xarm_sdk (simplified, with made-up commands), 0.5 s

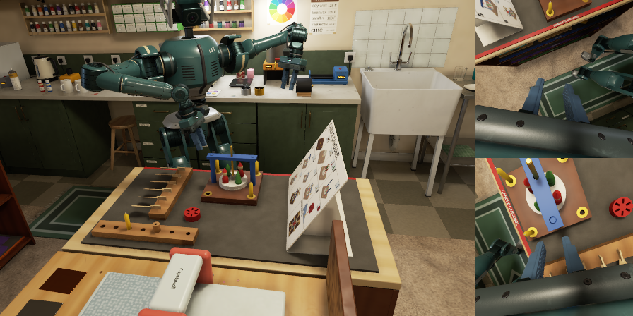R 440 -166 192, 22 19 -96, 65 -76 0, 28. L 400 272 330, 8 -31 -95, -97 -26 0, 32. Base. Camera 1513 -604 734, -77 43 -47, 50 86 -5
right.set_servo_cartesian([440.2, -165.5, 191.8, 179.9, -17.0, 40.8])
right.set_gripper_position(218)
left.set_servo_cartesian([400.3, 272.0, 329.6, 179.9, -18.6, -75.1])
left.set_gripper_position(249)
base.move(0.0, 0.0, 0.0)

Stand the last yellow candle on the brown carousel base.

right.set_servo_cartesian([488.2, -287.0, 197.7, 179.9, -18.7, 28.1])
left.set_servo_cartesian([400.6, 272.1, 330.1, 180.0, -18.5, -75.1])
base.move(0.1, 0.1, 0.0)
